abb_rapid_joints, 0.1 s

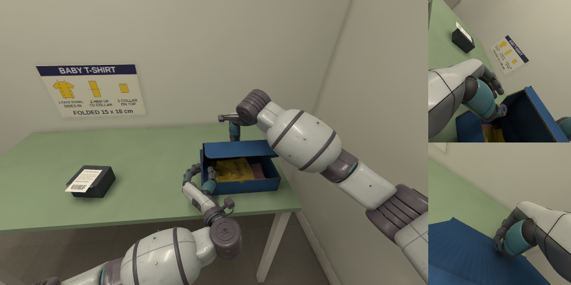R joints 86 34 -50 95 34 -80 45, 881 -153 935, 9 0 -100, 100 -1 9, 0, tips 21 50 152, 30 65 155, 6 63 154. L joints 68 23 -75 110 133 98 -7, 731 -15 912, 96 -28 0, -28 -96 0, 24, tips 21 -36 153, 30 -81 154, 6 -81 155. Torso joints 412. Base. Head -5 35. Camera 232 -8 1381, 82 -7 -57, -9 -100 0
T_ROB_R: MoveAbsJ [86.3,34.2,-50.1,95.3,33.7,-80.1,44.6], vmax, fine, tool0;
T_ROB_R: g_MoveTo 0.0;
T_ROB_R: Set_thumb [21.1,50.3,152.3];
T_ROB_R: Set_index [30.0,64.9,154.5];
T_ROB_R: Set_middle [5.7,63.2,154.2];
T_ROB_L: MoveAbsJ [67.9,22.6,-75.2,110.0,132.6,98.3,-7.1], vmax, fine, tool0;
T_ROB_L: g_MoveTo 24.5;
T_ROB_L: Set_thumb [20.9,-35.9,153.3];
T_ROB_L: Set_index [30.0,-80.7,154.4];
T_ROB_L: Set_middle [6.0,-80.8,154.6];
Set_torso [412.5];
Set_base [0.0,0.0,0.0];
Set_head [-5.0,34.9];

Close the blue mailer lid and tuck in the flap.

T_ROB_R: MoveAbsJ [86.3,34.2,-50.1,95.4,33.6,-80.1,44.7], vmax, fine, tool0;
T_ROB_R: Set_thumb [21.7,51.8,151.9];
T_ROB_R: Set_index [29.7,62.5,153.6];
T_ROB_R: Set_middle [5.7,63.3,154.2];
T_ROB_L: MoveAbsJ [64.4,23.2,-73.8,113.4,129.7,97.5,-9.4], vmax, fine, tool0;
T_ROB_L: g_MoveTo 24.8;
T_ROB_L: Set_thumb [21.0,-35.6,153.3];
T_ROB_L: Set_index [30.1,-80.8,154.4];
T_ROB_L: Set_middle [6.0,-81.4,154.4];
Set_base [0.2,-0.1,0.0];
